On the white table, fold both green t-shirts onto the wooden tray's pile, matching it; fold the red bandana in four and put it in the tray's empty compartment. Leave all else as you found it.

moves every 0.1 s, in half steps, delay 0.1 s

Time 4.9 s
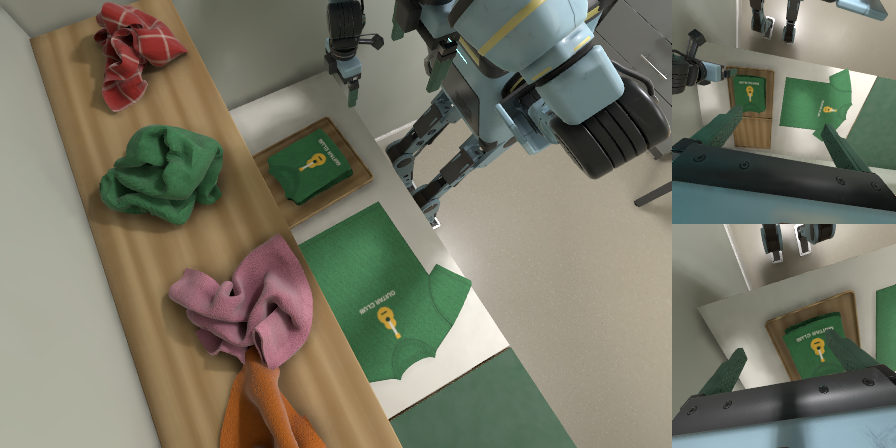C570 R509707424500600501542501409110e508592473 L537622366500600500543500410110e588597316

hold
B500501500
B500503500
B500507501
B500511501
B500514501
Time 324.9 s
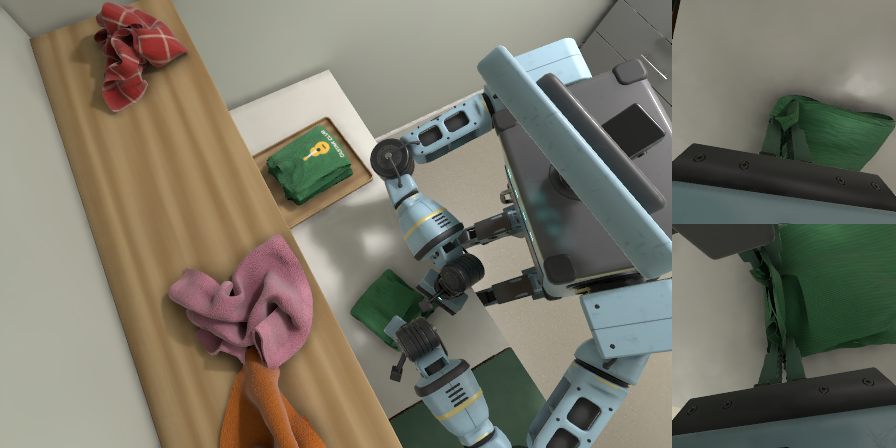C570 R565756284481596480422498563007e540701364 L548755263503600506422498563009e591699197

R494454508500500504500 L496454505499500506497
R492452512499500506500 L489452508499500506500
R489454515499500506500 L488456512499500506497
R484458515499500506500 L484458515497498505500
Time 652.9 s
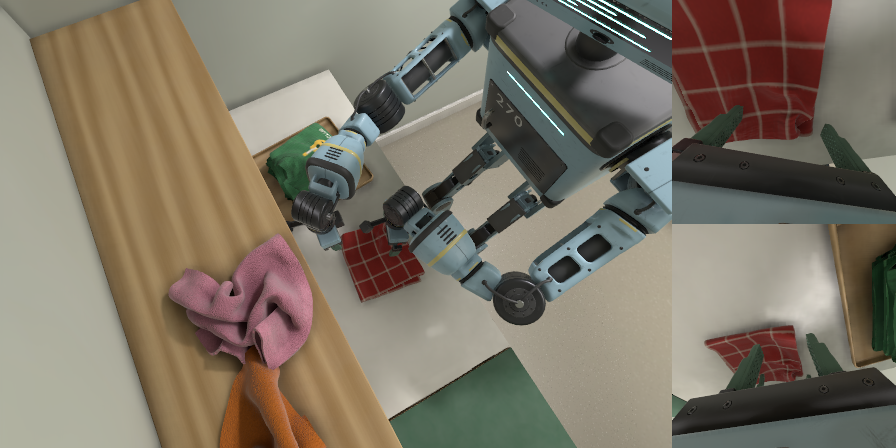C570 R503737328519598507466501594061e531684391 L543752333500600501491499600109e599695280

R505508503501500498500 L497498505498496504460
R513518506 L495494511497492507460
R518524509502500496500 L492494516495488511460
R520526509502502496500 L490494517497484512471
R522528510503502495500 L491494520499484513500
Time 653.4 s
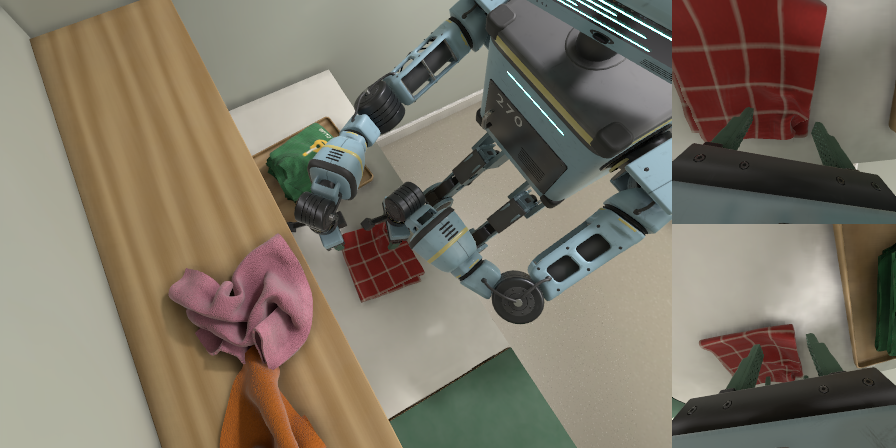C570 R505740329521598507466500594061e531687393 L542751335495600498486501599075e599696281

R524530511 L491494520498484514500
R523528508502500496500 L491494518496484514500
R523526508503502495500 L491496515497484512500
R517520506 L491496514499486511500
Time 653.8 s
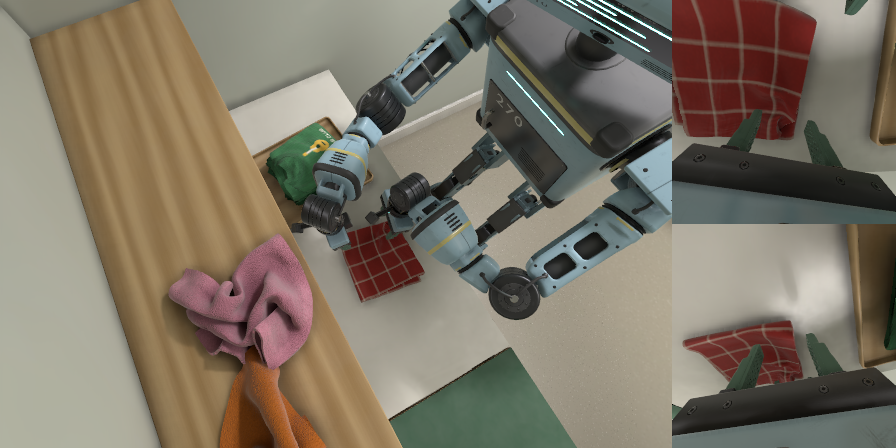C570 R510746331524597508466500594061e533692395 L540750339486599495474501597060e598697283

R511516505 L495498511498492508500
R505508503 L497498505498496504500
hold
hold
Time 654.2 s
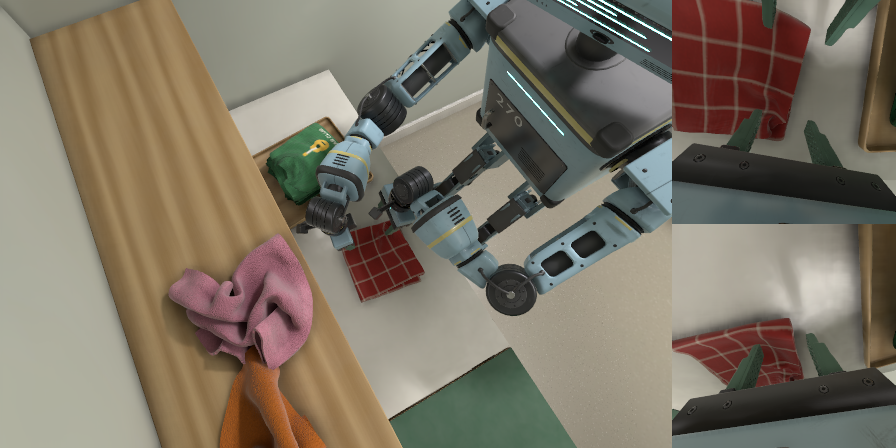C570 R513749332526596509467500594061e533694396 L539749341480598493467500594060e598698285

R500500500501500498500
hold
R500500500
hold
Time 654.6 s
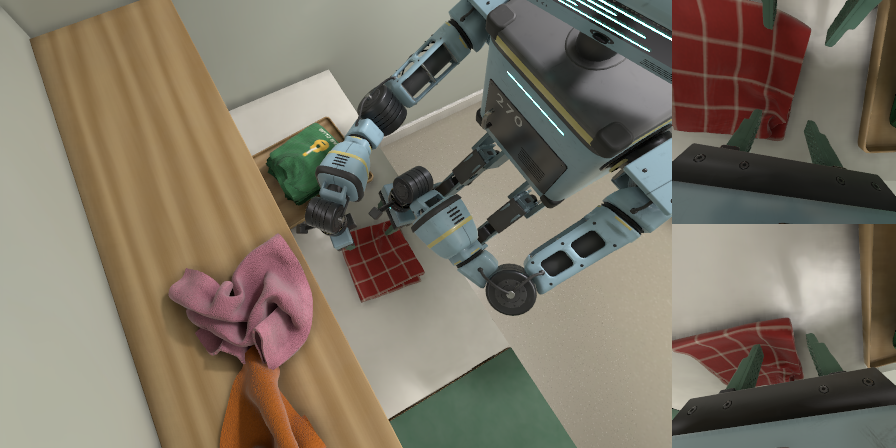C570 R513749332526596509467500594061e534694396 L539749341480598493467500594060e598698285

hold
hold
hold
R502500501
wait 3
R498510499 L498510499
R496522498 L496520498
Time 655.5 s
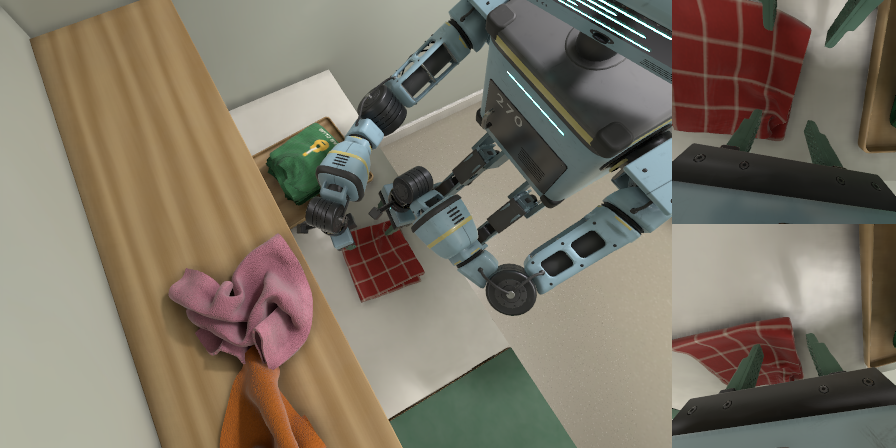C570 R513749332526596509467500594061e534694396 L539749341480598493467500594060e598698285

R496530498 L495530497
R496532498497500501500 L492532498
R498528499 L494530499
R497520501 L496520500
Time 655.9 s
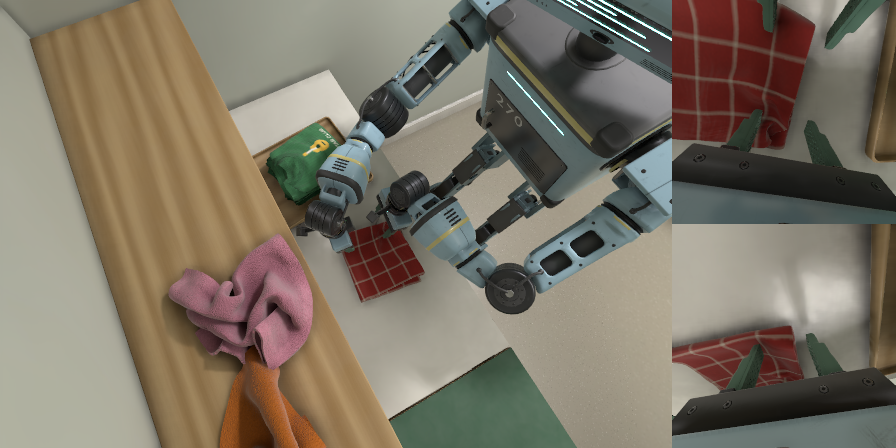C570 R513755332526596509467501594061e535694395 L537755340481598493467501594060e598700286

R498510499
L498502499
R500500500
hold
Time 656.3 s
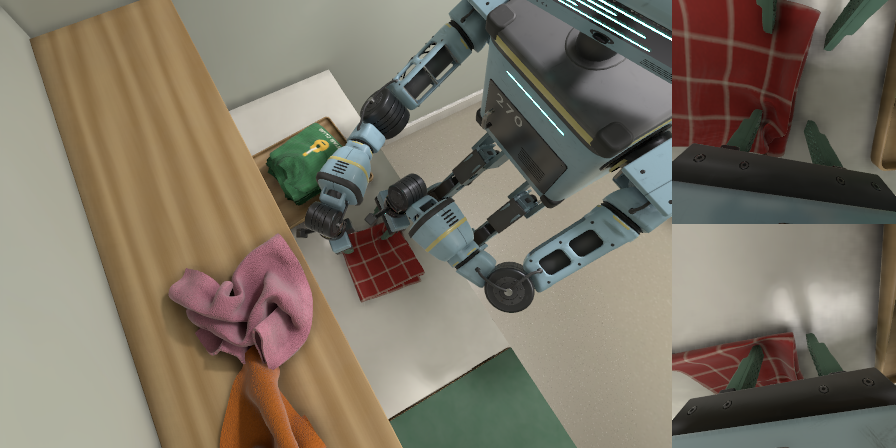C570 R512757332526596508467501594061e535695394 L537757340480598493467500594060e599700287

hold
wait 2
R500504500 L500504500
R502508501 L500506500
R502508501 L498508499
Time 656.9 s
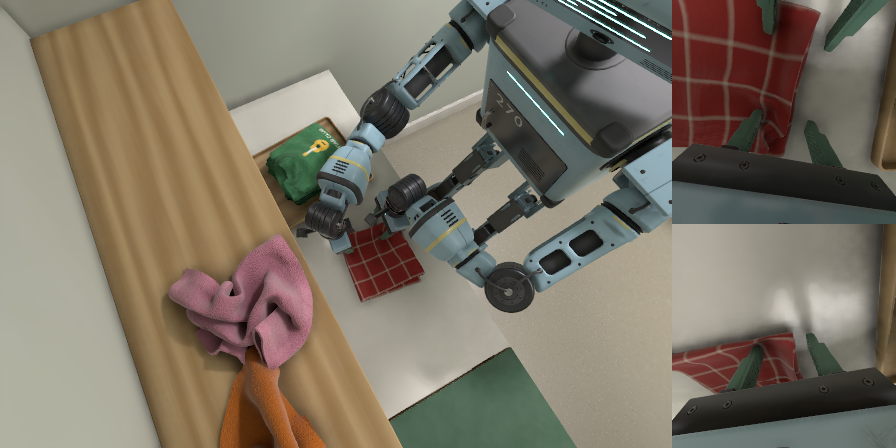C570 R512758332526596508467501594061e535695394 L537758340480598493467500594060e599700287

R502510501 L498508499
L498510499
hold
L498508499
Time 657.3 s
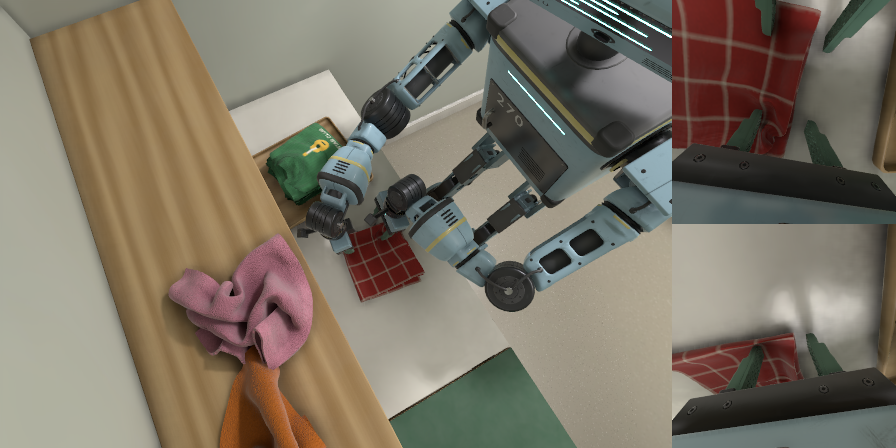C570 R513758332526596507467502594061e535695394 L537758340480598492467501594060e599701287

hold
hold
R501508498502500501491 L500506496500500500491
R504508491 L503506488
R507508486 L504506482
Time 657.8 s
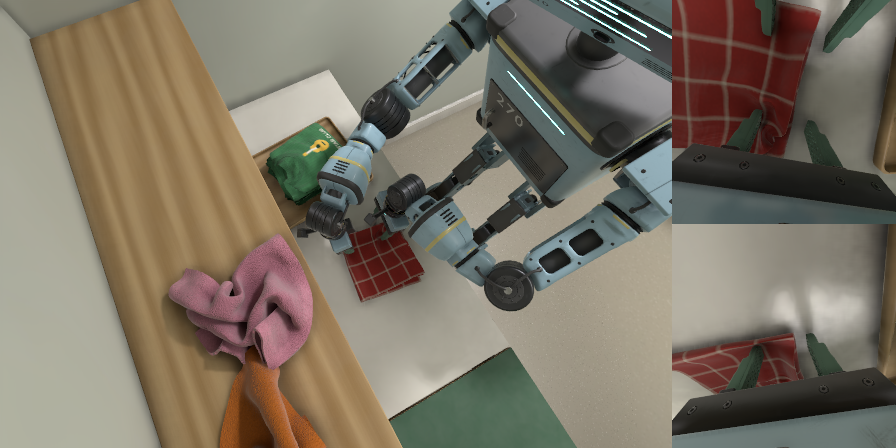C570 R513758332526596507467502594058e535695394 L537758340481598492467502594058e598701288

R507508486503500499491 L507506481502500501491
R508506484 L507506481
R506506487502500501491 L505506485500500500491
R506506487502500501500 L505506485
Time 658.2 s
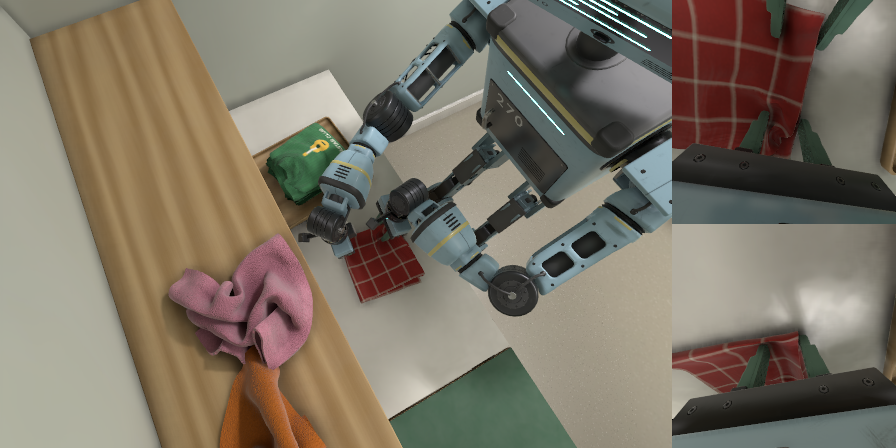C570 R514758328526596508467502594042e537693390 L538758337480598492467501594042e600700285

R504508491502500501491 L503506488501500498491
R503508493 L503506488
R501506498503500499491 L501508494500500500491
hold
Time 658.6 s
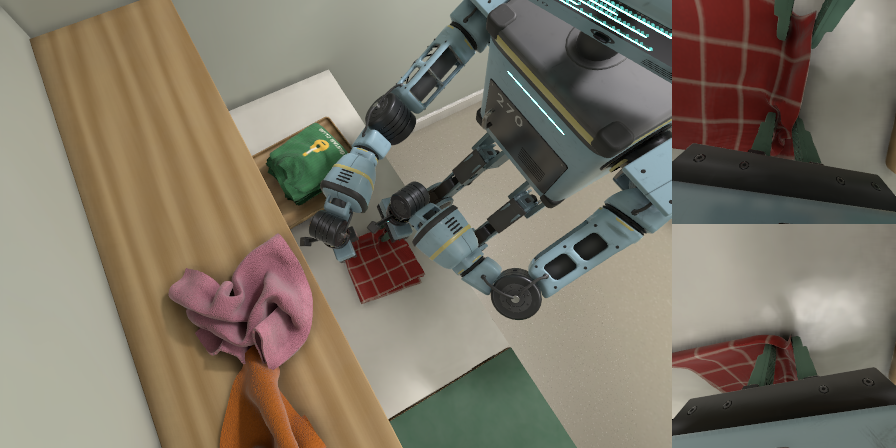C570 R515758326526596508467501594025e538692388 L538758335481598492467501594025e601700283

R499508502500502500493 L501508498500500500492
hold
R496508503500500500495 L503508499501500498494
R497508501502500501500
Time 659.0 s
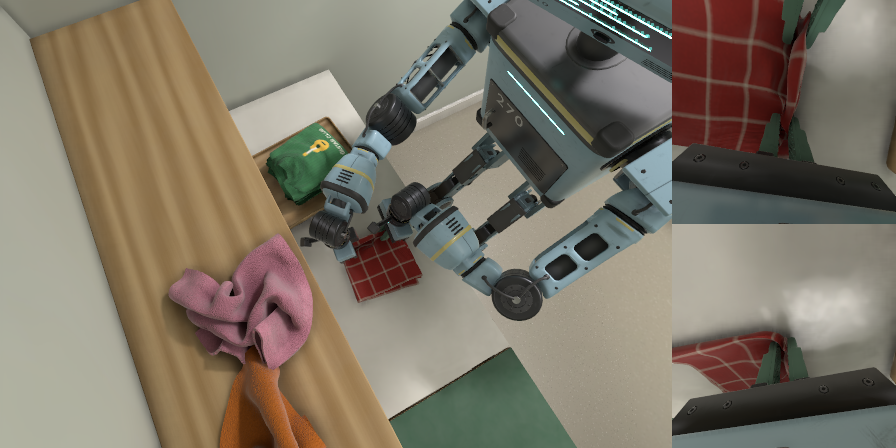C570 R515758326526596507467502594012e538691387 L538758334480598492467501594013e602700283

R497508501502500501497 L503508499501500498495
hold
hold
hold
R497510501500502500497
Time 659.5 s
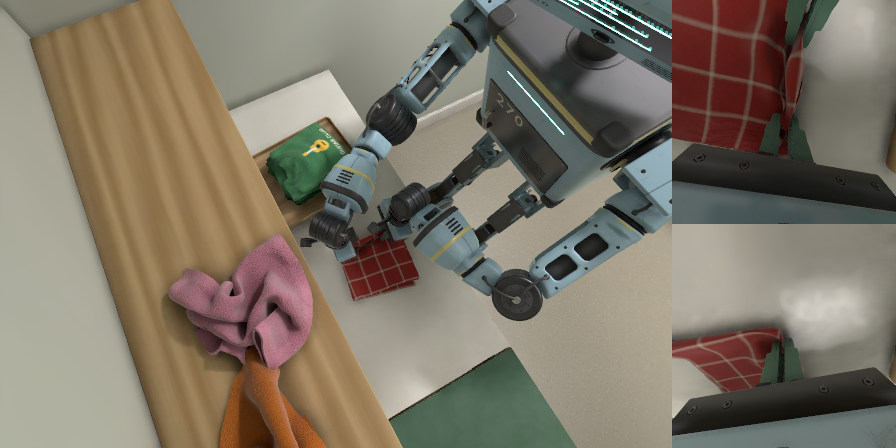C570 R515758326527596508466501594004e538691387 L538758334480598492467501595012e602700283

L500500500500500500510
L501500498500500500508
L501498498500500500497
L501494498
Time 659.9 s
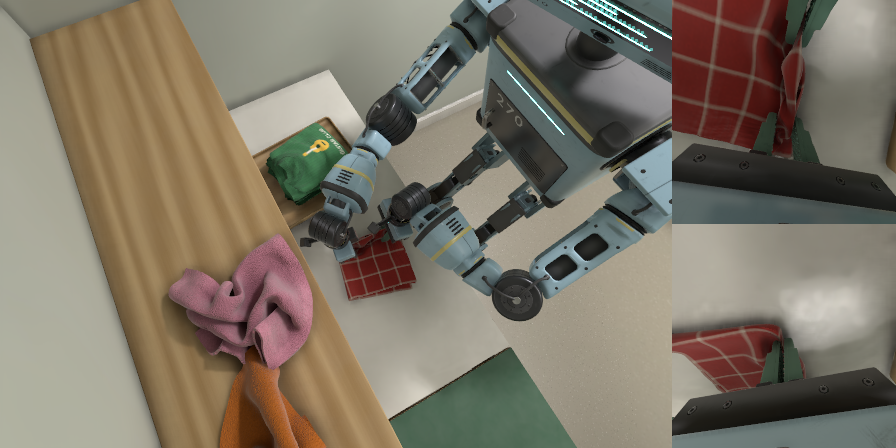C570 R515758326527596508467502594004e538691387 L538758334480598492467501595020e602700283

R498510504 L501492498
R498510504502500501500
hold
hold
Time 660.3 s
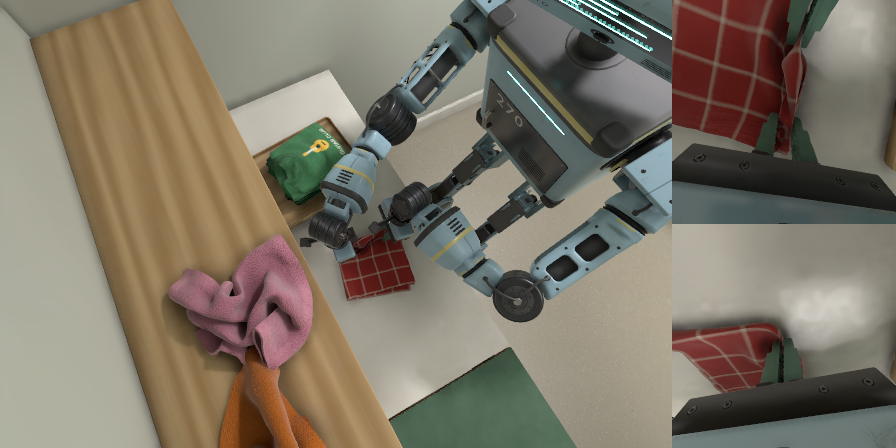C570 R515758326527596508467502594004e538691387 L539757334480598492467501595019e602700282

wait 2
L499502502501500498490
L499502502501500498490
L498500499500500500492
L500500500500500500493
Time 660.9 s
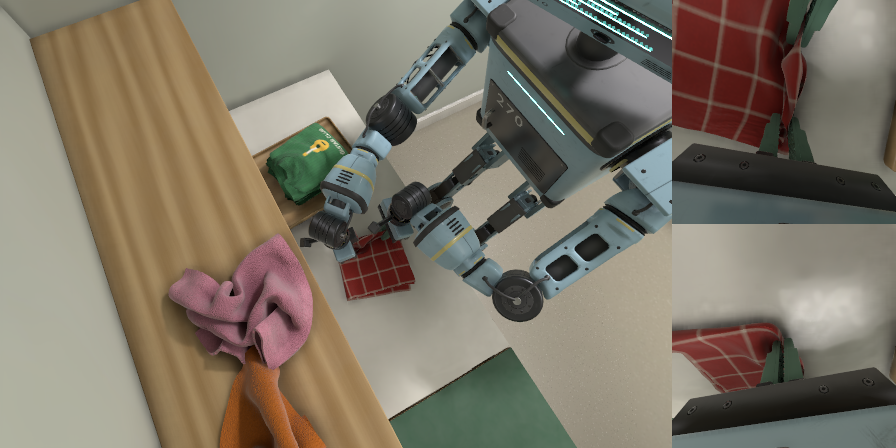C570 R515758326526596508467501594004e538691387 L539757334481598492467501595013e602700282

L500502500500500500494
L500502500500500500494
L500502500500500500494
L500502500500500500494
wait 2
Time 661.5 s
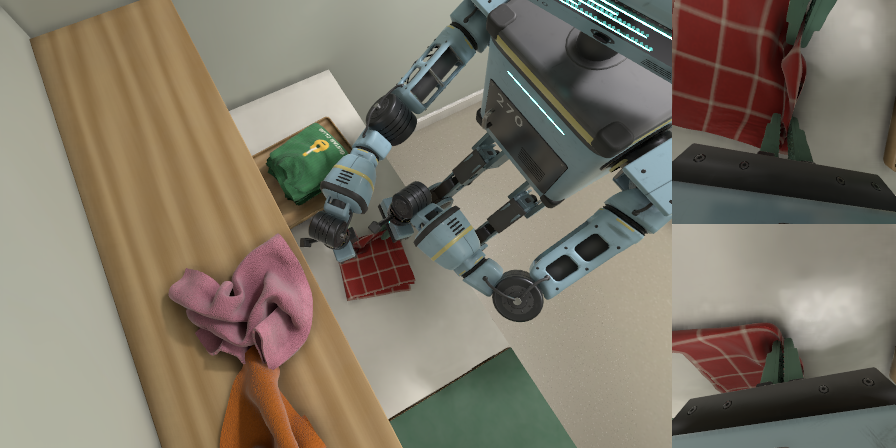C570 R515758326526596508467501594004e538691387 L539756334480598492467501595012e602700282

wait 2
R498498504 L498494499
R498488504 L499486497
R500476500 L500476496
R503470495 L503470495
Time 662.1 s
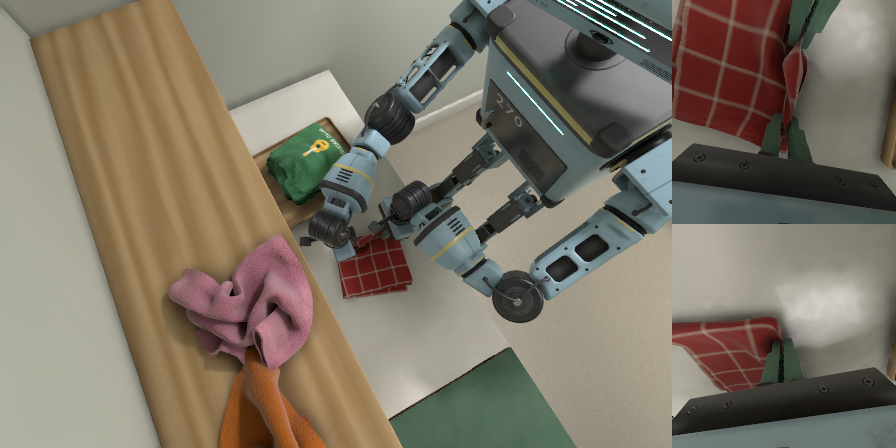C570 R515756326526596508467501594003e538691388 L539754334480598492467501595011e601699282

R504464491 L503466493
R503464488 L502466490
R502470490 L502470490
R503480493 L503480493
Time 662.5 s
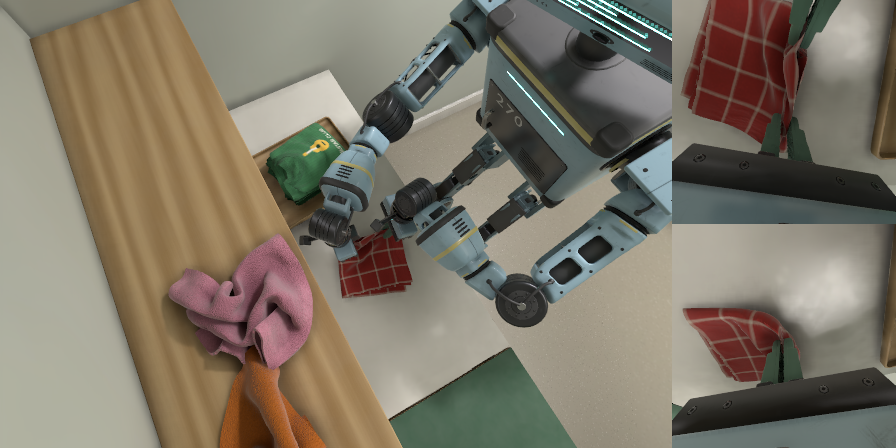C570 R515748324526596508467501594003e536690388 L539747332480598492467501594011e601697279

L502490496
hold
R500500500 L500500500
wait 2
R506492496 L506492496
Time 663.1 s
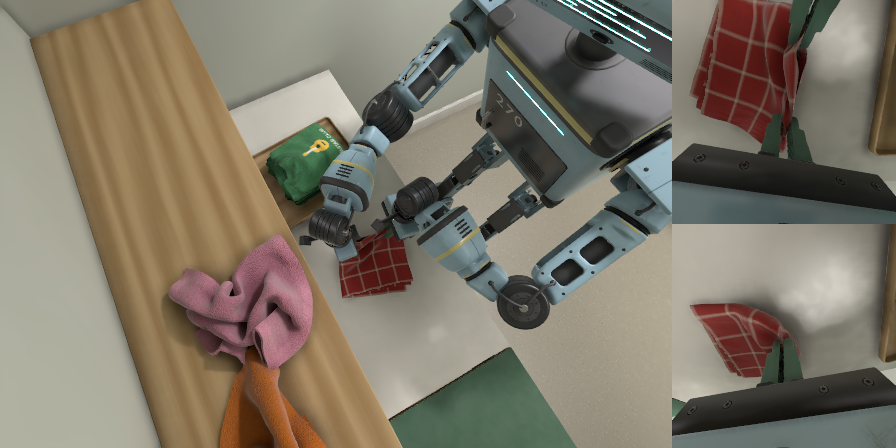C570 R515746323526596508467501594003e536688387 L540745332480598492467501595011e601695278

R512482493 L512482493
R519472489 L517472488
R522466486 L523466484
R524460482500502500500 L525460479499502497500
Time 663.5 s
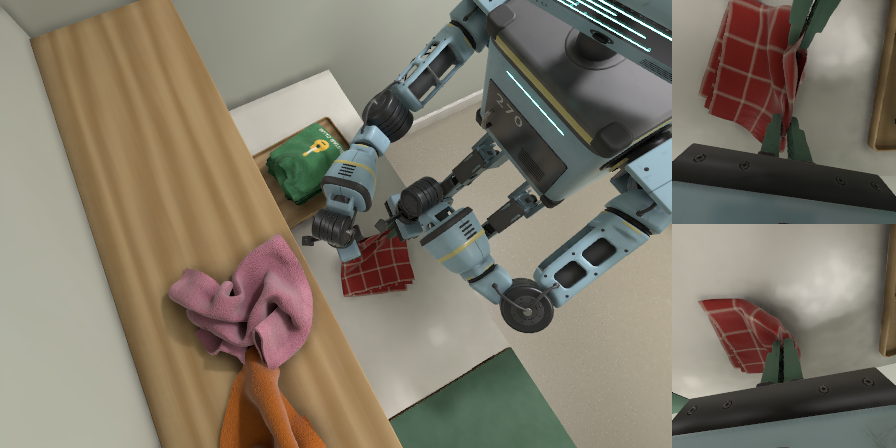C570 R518743322526596508467501594003e536688387 L542741330480598492467501594011e602694276

R524454478 L524456476
R523452475500502500500 L522454473500504500500
R521452474500504500500e493468486 L523452471500504500500
R522450473498506499500e487460490 L522450468498506499500
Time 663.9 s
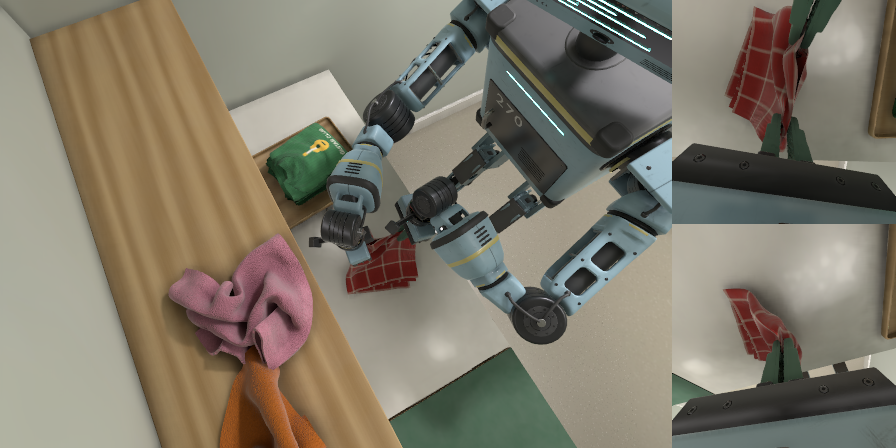C570 R523733317526596508469501595003e536686385 L547732325480598492469501595011e605690270

R519448474496508498500e486458491 L521450465496508498500
R517450473495508497500e491466491 L519450465495510497500e508446464
R516452475495510497500e493474492 L519454465495510497500e508442464
R515462478495512497500e493480497 L515462467495510497500e511458472
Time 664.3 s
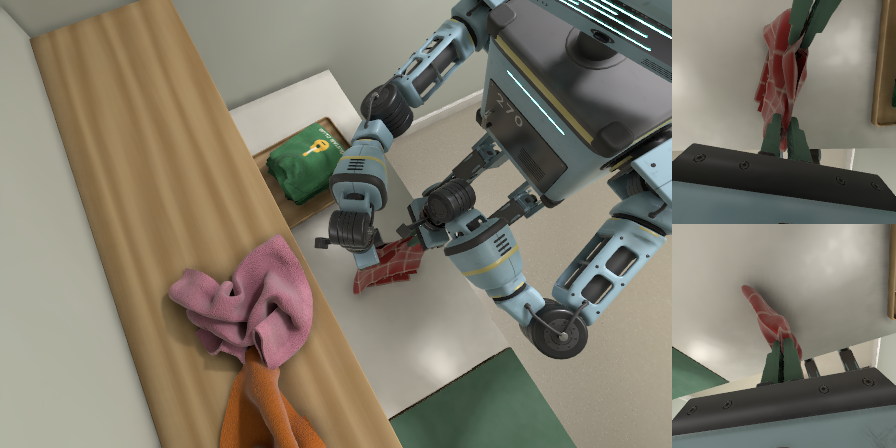C570 R527723312527596504474503596003e534677383 L551721318481598491474504597011e608682263

R511468481493512497500e493486501 L514470471494512499500
R507476486492514498500 L511474472492516498500
R504478486492516498500 L508478473492518498500
R501482487492520498500 L505482471490518498500
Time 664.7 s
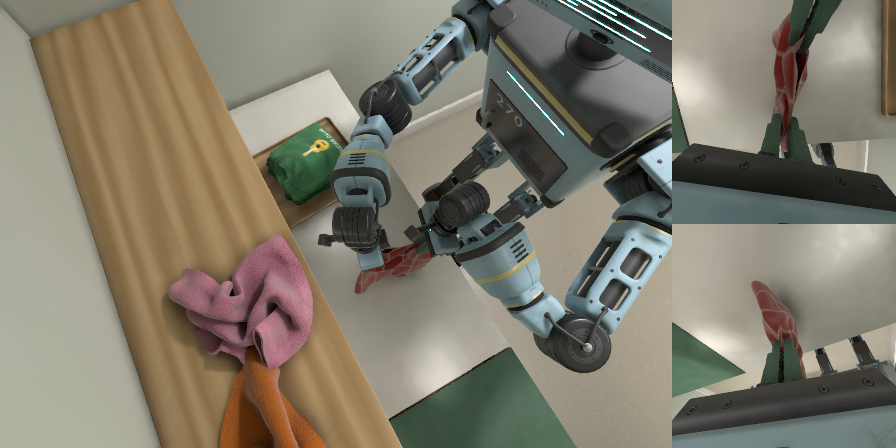C570 R529715307528596497483508598003e532674383 L554714311481597488484508598011e611675258

R501482487490522498500 L504484473489520499500
R502484490487522499500 L502484472489520499500
R502486492487522500500 L500484471488522501500
R499488493488522501500 L499488473487524500500
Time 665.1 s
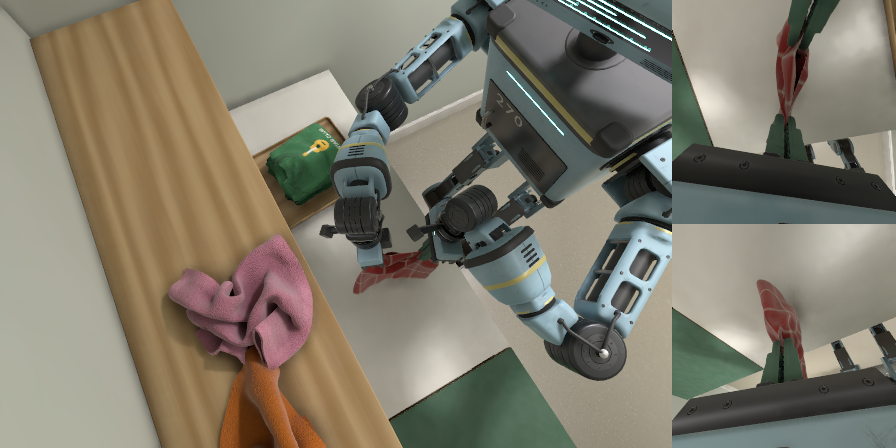C570 R530711305528595485498516599003e531677386 L555710305479597484498516599004e614671255

R498488495488522501500 L498490472487522500500
R498490495488524501500 L497492474488522501500
R498492495488524501500 L496492476488522501500
R500494496488522501500 L497492479488522503500
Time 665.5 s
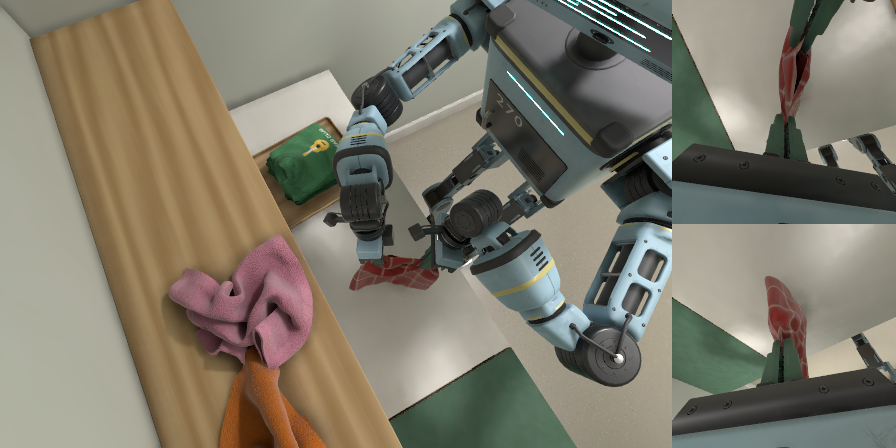C570 R530709303523593472515525596003e529680391 L555708300476595479515525596004e616668252

R502496496488520501500 L497496479489522504500
R499496497489520504500 L497498479489522504500
R499498497489520504500 L496498480489520504500
R502498496489520504500 L494496480489520504500
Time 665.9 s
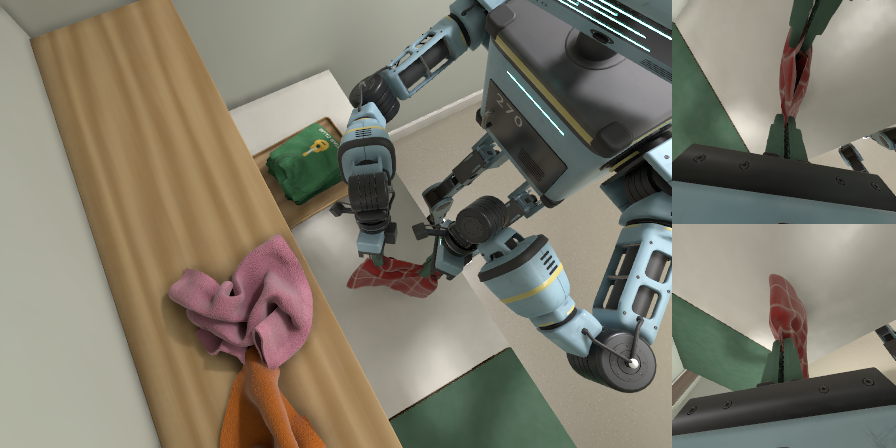C570 R530708303516591462529533590003e528685396 L554707295470592476530533590004e620666250

R502498496489522504500 L493496481489520504500
R502498496489522504500 L493498481489520506500
R501498498491520505500 L493498481490520506500
R501498498490520506500 L493498481490520506500
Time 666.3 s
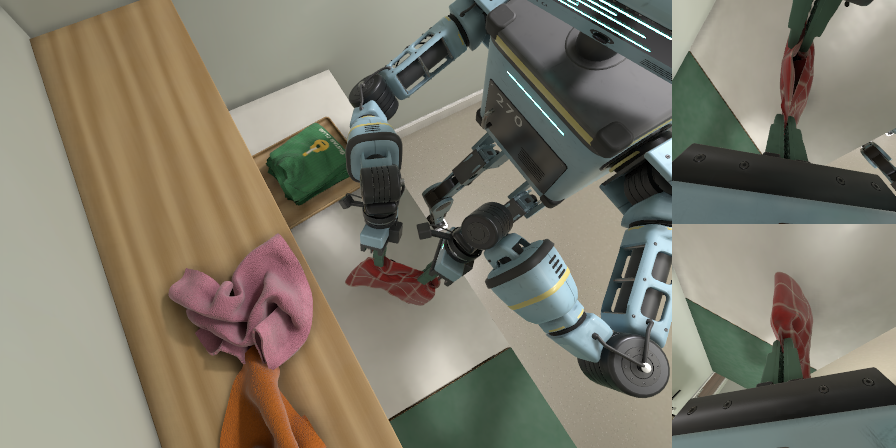C570 R530707302506588453542541581003e528688399 L553706291463589473541541581004e624665248

R500498496490520506500 L493498481490520506500
R502500496490520506500 L492498483490522506500
R501498498490520506500 L491498482490520506500
R501498498490520506500 L491500482492520507500
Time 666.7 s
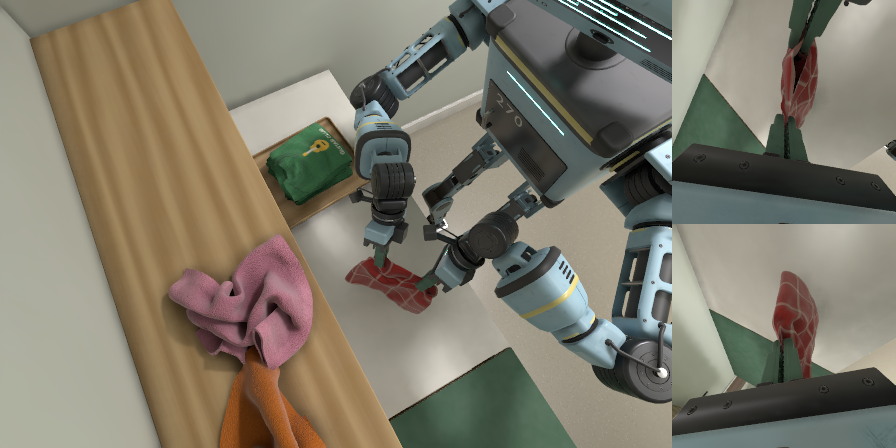C570 R530707301495584446551548571003e529692401 L551706287455585473551549571004e629664246

R501500498492520507500 L490500484492520507500
R501500498492520507500 L489498486491520509500
R500498500491520509500 L490498489491520509500
R500500500492518507500 L492500489492518507500
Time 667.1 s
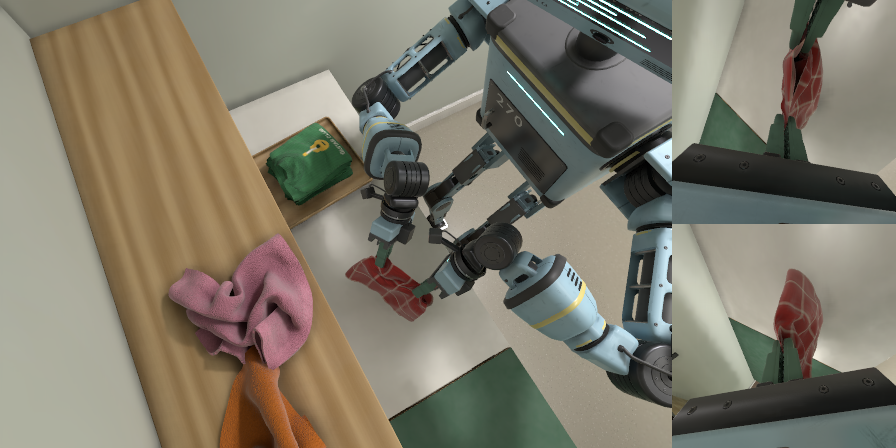C570 R530707301482580443558556560003e530694402 L549705284447581475558556559004e634664245

R500502500495516506500 L491500491494514508500
R500500500496512505500 L493500492495510506500
R500500500496508505500 L495500496496508503500
R500500500 L496500498499506502500
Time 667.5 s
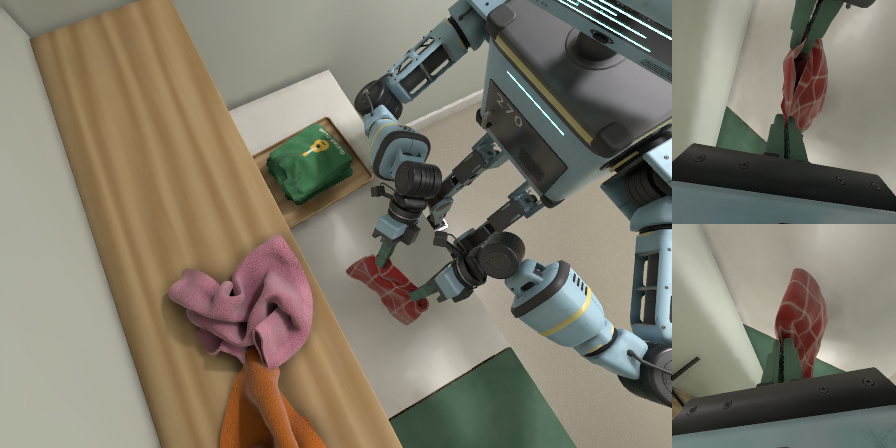C570 R530707301472576442561561550003e532697402 L547705281440577478561562550004e639664244

hold
hold
hold
hold
